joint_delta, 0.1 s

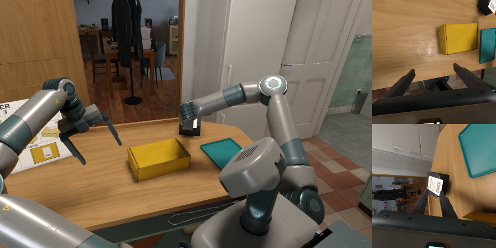R joints 131 25 -125 106 -111 84 23, 732 -248 1046, 66 -48 -58, -47 34 -82, 36. L joints 127 46 -101 90 -49 93 -138, 574 230 1109, -4 -34 -94, -9 -94 34, 128. Torso joints 543. Base. Camera -177 358 1631, 73 -47 -49, -52 -85 5

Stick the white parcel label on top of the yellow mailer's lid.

R487503502504482505509500 L500501500503500499501500 T501 B500500500
